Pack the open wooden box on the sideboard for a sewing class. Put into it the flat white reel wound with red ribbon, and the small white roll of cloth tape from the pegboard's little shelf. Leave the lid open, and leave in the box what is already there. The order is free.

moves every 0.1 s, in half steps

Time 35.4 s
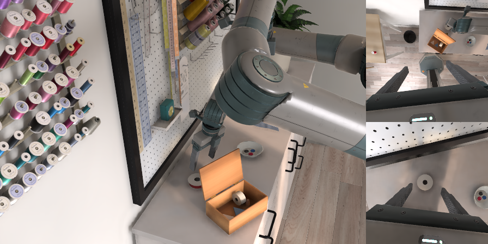C532 R510739552483597518574500567097e567628596 L543627478500600500522500598128e528575397

R476602510494532496500e479578462
R468588498496526496500e475568454
R474568494
R490550496498506500500
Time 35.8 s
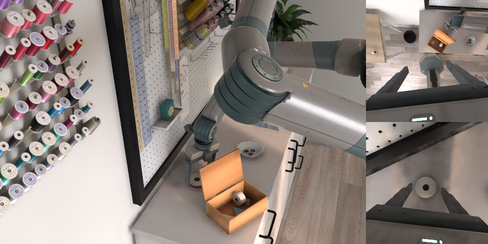C532 R505756554489598518584500554097e563640589 L543627478500600500522500598128e528575397

R500536498
R502524498500500502497
R502514498500500500497
R500506498500500500497
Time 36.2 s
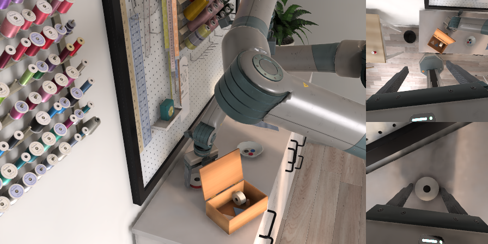C532 R505762553489598517584500554094e563645588 L543626478500600500522500598128e528575397

hold
R502498500500500500497
R502498500
R502498500500500500497
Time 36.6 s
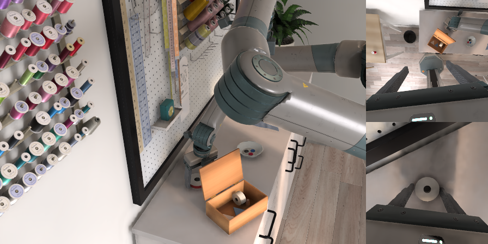C532 R504762553489598517584500554088e563645588 L543627478500600500522500598128e528575397

hold
R502498498500500502497
hold
R504498500500500500497
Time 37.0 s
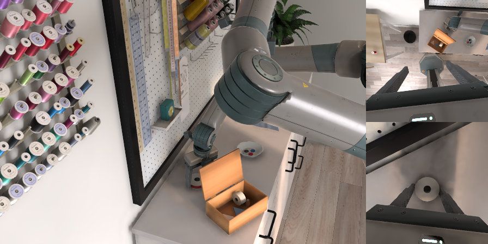C532 R504762553489598517584500554082e563645588 L543626478500600500522500598128e528575397

hold
R502498500502500500497
hold
R502496498500500500497
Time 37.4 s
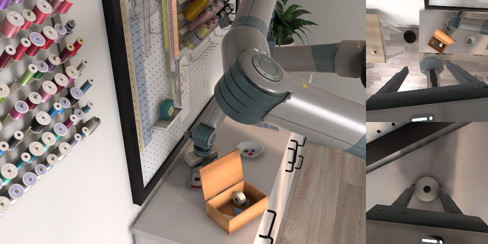C532 R505762554489598518584500554077e563645587 L543626478500600500522500598128e528575397

hold
R500498500500500500497
R500498500500500500497
R502498498500500500497
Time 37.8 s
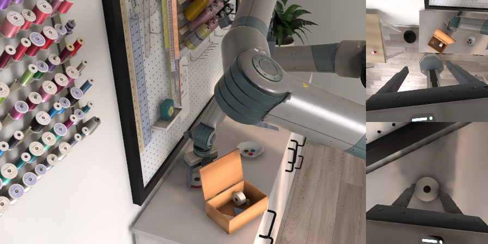C532 R504762554489598517584500554077e563645588 L543626478500600500522500598128e528575397

R502496498500500500497
R504484498500500500497
R506470500500500500497
R516448502500500502497
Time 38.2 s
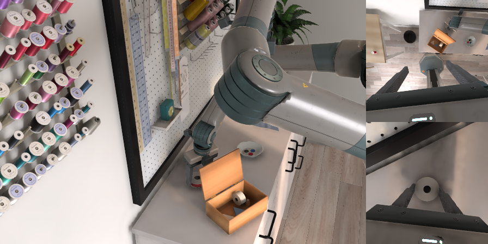C532 R505759554489598517584500554077e563644588 L543627478500600500522500598128e528575397

R528428502500500500497
R538408501500502500497e515436534
R540394495500502500497
R524388482500502500497
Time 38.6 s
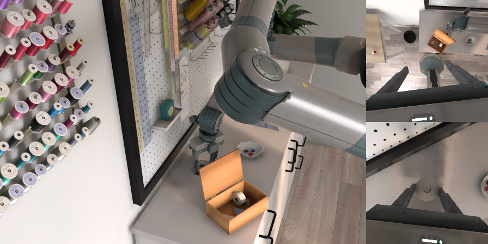C532 R511743553488598517585501553077e567633595 L543626478500600500522500598128e528575397

R506386468500502498497
R489386458502502498497e482436482 Le498502502
R483388448502502498497e474436468
R489394438500502500497e476440468
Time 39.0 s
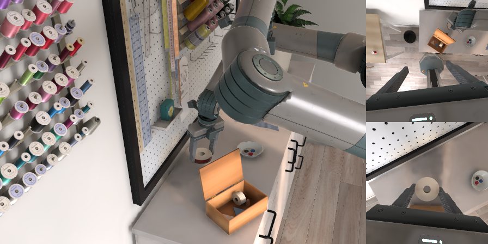C532 R509723546489598518585500552077e566621594 L543627478500600500522500598128e528575397

R505404426500502500497e475446462
R527418416500502500497
R547436409500502498497
R565458407500502498497
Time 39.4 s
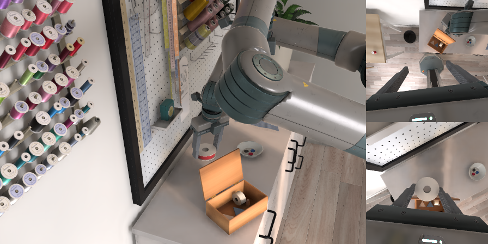C532 R514709531489598518586500551077e562612588 L543626478500600500522500598128e528574397

R573476407500502500497
R579500409500502500497
R579524415500502500497e467516448
R573554425500502498497e465536445
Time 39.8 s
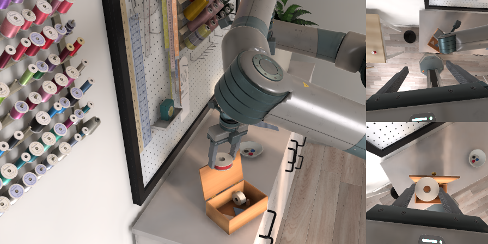C532 R527710515489598519587500550077e556611580 L543626478500600500522500598128e528574397

R561576437500502498497e467554448
R549596453e473576454
R537606465500502500500e481582462
R526606478e486580468
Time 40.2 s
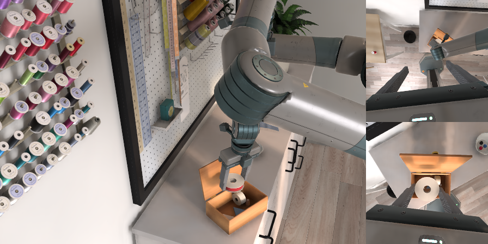C532 R535728507490598519587499549077e551623570 L543627478500600500522500598128e528575396

R518594484498502502500
R512570492
R508544496
R504524500
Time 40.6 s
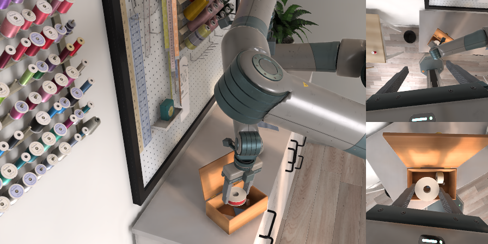C532 R537740505490598518588500548077e550633567 L543626478500600500522500598128e528574396

R502512498
hold
hold
R502498500
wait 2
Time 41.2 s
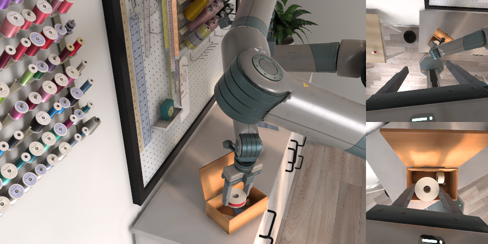C532 R537741505490598518588500548077e550635567 L543626478500600500522500598128e528574396

R502512500502502500500
R502530500
R502552500
R502566500e514572502
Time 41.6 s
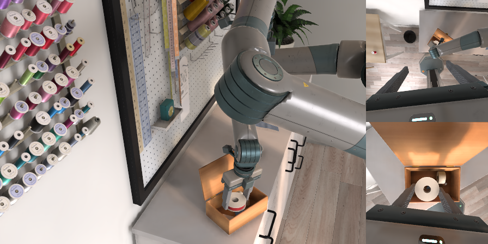C532 R537747505490598519588500547077e550639566 L543626478500600500522500598128e528574396

R502566500e516572504
R504558500e514562500
R502540502
R502526500
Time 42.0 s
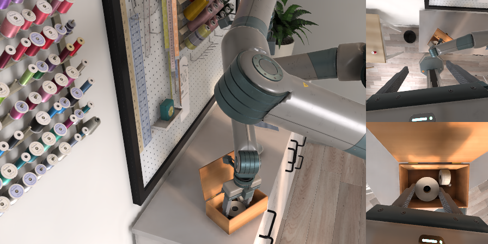C532 R537757505490598519588500547077e552650566 L543627478500600500522500598128e528574396

R502514500
R502508498500500500510
R502504500500500500506
hold
